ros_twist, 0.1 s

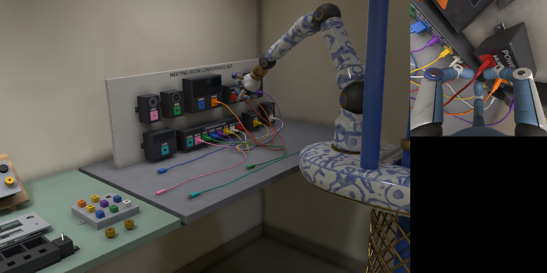R 697 -123 204, 70 -5 -71, 27 -90 34, 20, tips 0 -18 133, 15 9 132, -16 9 133. Base. Camera -556 1262 526, 71 -65 -26, -69 -73 -5

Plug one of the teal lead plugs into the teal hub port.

twist: {linear: {x: -0.112, y: 0.005, z: 0.036}, angular: {x: 0.05, y: 0.07, z: -0.48}}
gripper: {position: 0.019}
thumb: {thumb_x: 0.000, thumb_y: 0.000, thumb_z: 0.000}
index: {index_x: 0.000, index_y: 0.000, index_z: 0.000}
middle: {middle_x: 0.012, middle_y: -0.006, middle_z: 0.001}
cmd_vel: {linear: {x: 0.000, y: 0.000}, angular: {z: 0.00}}
